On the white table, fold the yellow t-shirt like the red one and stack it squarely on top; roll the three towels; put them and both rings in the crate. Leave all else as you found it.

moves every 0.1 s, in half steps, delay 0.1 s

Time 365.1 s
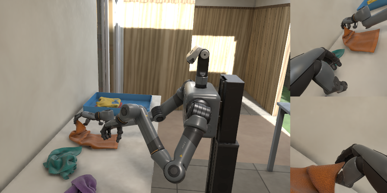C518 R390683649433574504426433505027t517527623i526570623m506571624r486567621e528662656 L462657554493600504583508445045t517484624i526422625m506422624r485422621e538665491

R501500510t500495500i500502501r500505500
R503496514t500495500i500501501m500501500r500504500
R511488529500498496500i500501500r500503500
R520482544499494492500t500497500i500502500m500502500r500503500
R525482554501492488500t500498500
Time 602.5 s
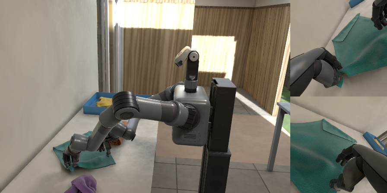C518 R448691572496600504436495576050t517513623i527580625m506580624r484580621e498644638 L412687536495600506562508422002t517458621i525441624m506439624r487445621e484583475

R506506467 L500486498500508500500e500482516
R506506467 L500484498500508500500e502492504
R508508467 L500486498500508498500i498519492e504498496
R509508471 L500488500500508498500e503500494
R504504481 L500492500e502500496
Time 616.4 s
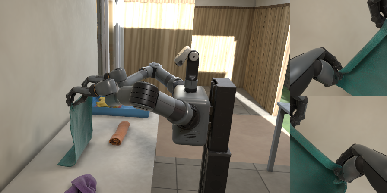C518 R419611600447585505415447491000t519544621i525559626m506557625r487551621e519589675 L414610551447585506581553474000t516457621i525441625m506439625r487447621e501569461

R544544495499500492500 L546542495499502492500e509508489
R544544495499500492500 L544542495499500492500
R546542495499500492500 L544544495499500492500
R546542495499500492500 L546544495499500492500
R544544495499500492500 L546542495499500492500
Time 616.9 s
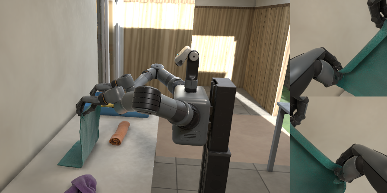C518 R432623599453588505412453492000t519544621i525559626m506557625r487551621e523591678 L426622550453588505584547474000t516457621i525441625m506439625r487447621e504572458

R542542497499500492500 L544540495497500492500
R532530498501500494500 L532530498
R520518498 L518518498500500496500
R512512499500500496500 L512512499e504492502
R510512499 L512512499e507480507
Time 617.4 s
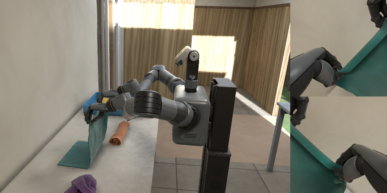C518 R441632598457590505410458492000t519544622i525559626m506557625r487551621e526594680 L436631549457590504587542474001t516457621i525441625m506439625r487447621e504574456

R512512499e500514502 L512510501500502498500e507472513
R513514489502496498500e488558503 L515512506500502496500e509450527
R513512489e484610502 L515512506e517426544
R509510505500502498500e496622500 L508508495e525426544
R504504514e504572500 L503502492e521456524
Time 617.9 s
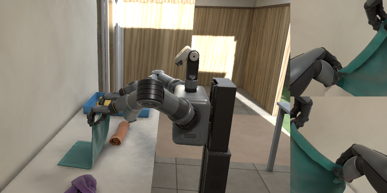C518 R445635596459591504409460490000t519544622i525559626m506557624r487551621e525606680 L440635549459591505587540473001t516457621i525441625m506439625r487447621e507563461

L502500496500498498500e507486509
Le500500502
R500500498
hold
hold
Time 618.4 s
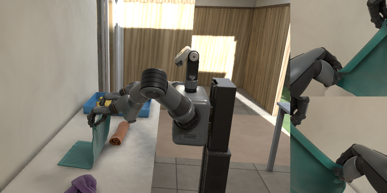C518 R445636597460591504409460491000t519544622i525559626m506557624r487551621e525615680 L440635548460592505588540474001t516457621i525441625m506439625r487447621e509558465

L502498500
L500498498
R500498500
R500498502
hold
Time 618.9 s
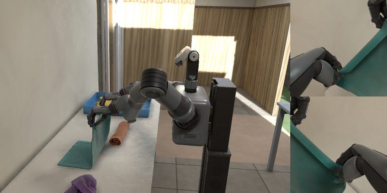C518 R445636598460591504409460491000t519544622i525559626m506557624r487551621e525615680 L440635548460592504588540474001t516457621i525441625m506439625r487447621e509558465

hold
L500498500
hold
hold
hold
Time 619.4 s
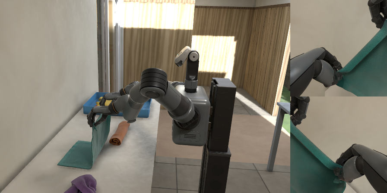C518 R445636598460591504409460491000t519544622i525559626m506557624r487551621e525615681 L440635548460592504588540474001t516457621i525441625m506439625r487447621e509558465

hold
hold
hold
hold
hold
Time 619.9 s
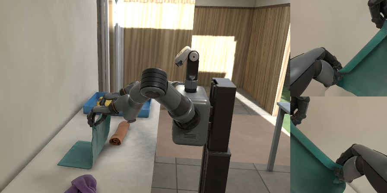C518 R445636598460591504409460491000t519544622i525559626m506557624r487551621e525615681 L440635548460592504588540474001t516457621i525441625m506439625r487447621e509558465

L500500500
R498500500 L498500500 B499500500
R494500501 L494500501 B497500500
R492500501 L492500501 B496500500
R490498501 L492500501 B494500500
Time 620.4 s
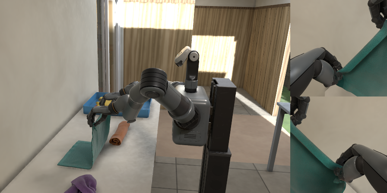C518 R445636598460591504409460492000t519544622i525559626m506557624r487551621e526615680 L439635549460592504588540474001t516457621i525441625m506439625r487447621e510558465

R488498501 L488500501 B493500500
R486500502 L486498500 B492500500
R482500502 L482498500 B491500500
R480500504 L480500502 B490500500
R478498504 L478500502 B488500500
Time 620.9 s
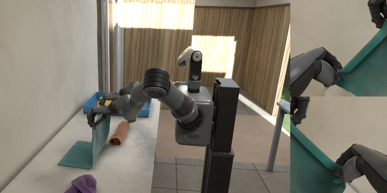C518 R445636598460591504409460491000t519544622i525559626m506557624r487551621e528616679 L440635548460592504588540473001t516457621i525441625m506439625r487447621e512558466

R476498505 L476500503e489496513 B487500500
R474498503 L474498501e491494513 B486500500
R474498503 L474498501 B486500500
R470500503 L470500501 B485500501
R470500503 L468500502 B485500501
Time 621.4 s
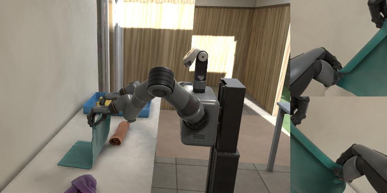C518 R445636598460591504409460491000t519544622i525559626m506557624r487551621e532616677 L440635549460592504588540473001t516457621i525441625m506439625r487447621e516557468

R470500503 L468500503 B484500500
R468500505 L468498503 B484500500
R468500505 L468498503 B483500500
R468498505 L468500503e488500515 B483500500
R466498506 L468500501e488500517 B483500500
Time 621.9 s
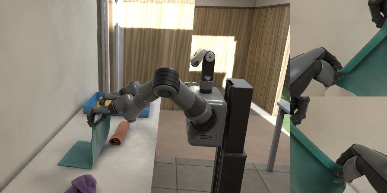C518 R445636598460591504409460491000t519544622i525559626m506557624r487551621e537617673 L440635548460592504588539474001t516457621i525441625m506439625r487447621e521558470

R466500504498502500500 L468498501e488502515 B483500500
R468500503 L468498501 B483500500
R468498505500500500500 L466500502 B483500500
R468498505 L468500503 B484500500
R470500505e489492493 L470500503 B485500501
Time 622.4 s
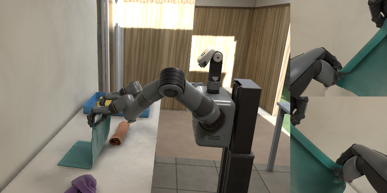C518 R445636598460592504409460492000t519544622i525559626m506557624r487551621e542618669 L440635548460592504588539474001t516457621i525441625m506439625r487447621e527559473

R470500505e489492493 L470500501 B485500501
R472498503e489498491 L472500501 B486500500
R476498503 L476498501 B487500500
R476498505 L476498501 B488500500
R478500504 L478500500 B489500500
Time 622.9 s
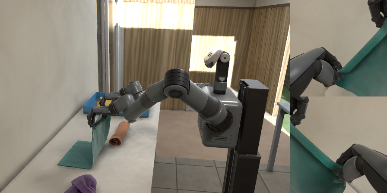C518 R445636597460592504409460492000t519544622i525559626m506557624r487551621e546617666 L440635548460592504588540474001t516457621i525441625m506439625r487447621e531560476

R480500504 L480500500 B490500500
R482500504 L482500500 B491500500
R486500503 L486500500e495500511 B492500500
R488500503 L488500499e495498511 B493500500
R490500501 L490500499 B495500500
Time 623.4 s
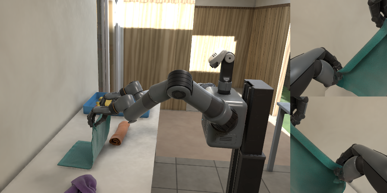C518 R445636597460592504409460492000t519544622i525559626m506557624r487551621e549617663 L440635548460592504588540474001t516457621i525441625m506439625r487447621e534561478

R492498501 L492500499 B496500500
hold
R498500502 L498502498
hold
hold
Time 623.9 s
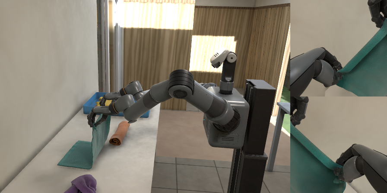C518 R445636597460591504409460492000t519544622i525559626m506557624r487551621e550617662 L440635548460592504588540474001t516457621i525441625m506439625r487447621e535561478

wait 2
L502500500
R500500500 L500500500
R502500500 L502500500
R518516498500500498500 L518516496500500498500e498512484
R536536496499500494500 L538536494499500494500e496530464
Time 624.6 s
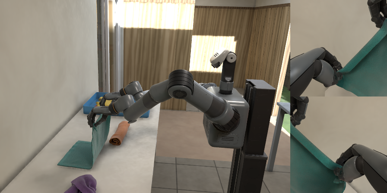C518 R446636597460591504409460492000t519544622i525559626m506557624r487551621e550617662 L440635548460592504588540474001t516457621i525441625m506439625r487447621e535561479

R548550495499500492500 L548548493499500492500e493540456
R550552495499500492500 L550552493499500492500e494544458
R548552495499500492500 L550552493499500494500e496546460
R548552495499500492500 L548550493499500494500e498540466
R548550495499500492500 L548550493499500492500
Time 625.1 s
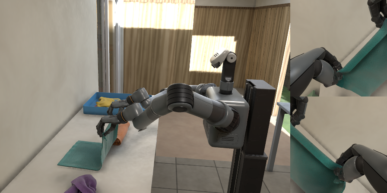C518 R457648596465594503406466492000t519544622i525559626m506557624r487551621e556622666 L452647547465594504590534474001t516457621i525441625m506439625r487447621e534572468

R548550495501500492500 L550550493499502492500
R548550497501500492500 L550550495497502492500
R548552495499500492500 L548550493499500492500
R546548495499500494500 L546548493499500492500
R542544496499500494500 L544544493499500494500e498530484
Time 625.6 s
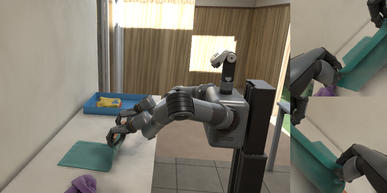C518 R471663594472596503404473492000t519544622i525559626m506557624r487551621e562627669 L466662545473596503592527473001t516457621i525441625m506439625r487447621e534578464

R540540496499500494500 L542540496499500494500e498530484
R542540496499500494500 L540540494499500494500
R542540496499500494500e515508504 L540540494499500494500
R540540496499500494500 L542540494499500494500
R540540496499500492500 L542540494499500494500
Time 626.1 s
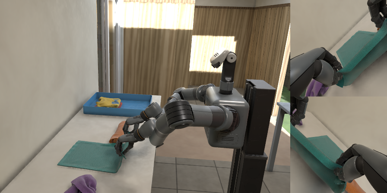C518 R483674593477597502403477492000t519544622i525559626m506557624r487551621e567631671 L478673544478597503594522473001t516457621i525441625m506439625r487447621e533585460

R540540496t503527485 L540540494499500494500
R540542496501500494500 L540540496499500494500
R540540496501500494500 L540540494499500494500e494516503
R534532496499500494500 L536532494
R528524497 L528522497500500496500
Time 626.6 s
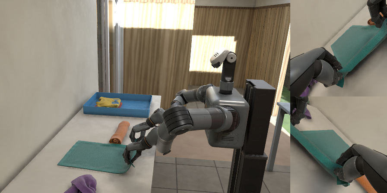C518 R493684592482598502402482492000t519544622i525559626m506557624r487551621e571635672 L488683542482598502595518473001t516457621i525441625m506439625r487447621e532590460

R522520498500500498500 L522520498
R522518498500500498500 L522520496e500518496
R522518498500500496500 L522518496500500498500e503524490
R522518498 L522516496500500496500e505526489
R522518498500500498500 L522518496
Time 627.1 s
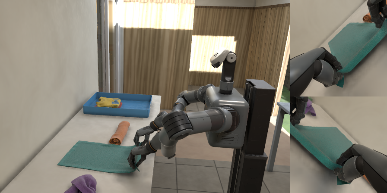C518 R500690591485599502401485492000t519544622i525559626m506557624r487551621e574637672 L495689541485599502595515473001t516457621i525441625m506439625r487447621e532595458

R520518498500500498500 L520518498
R514512499 L514512499498500498500
R506506499500500498500
hold
hold
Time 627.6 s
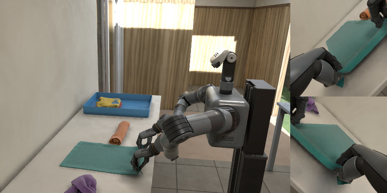C518 R504693590486599501401486493000t519544622i525559626m506557624r487551621e576639672 L498692541486599501595513473001t516457621i525441625m506439625r487447621e532598458

hold
R494494501499502490500 L490494501499502490500
R488488501498504480500e472478497 L482490502498504480500
R484486504497506474500 L476486501497506476500
R486486503497506474500 L476486501497506474500
R488486501495504474500 L478484502497504474500t505473486
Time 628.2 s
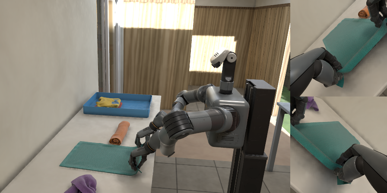C518 R502692590495600501400495495000t519544622i525559626m506557624r487551621e572636672 L496691541496600500596504471001t516457621i525441625m506439625r487447621e532593458

R486486503495504476500 L478486502497504474500
R478494504497504474500 L474492503495502474500
R470502505497502474500 L470500503495500474500
R466504506495500474500 L468506503495500474500e482486538
R469506507495500474500 L468506503495500474500e480494540
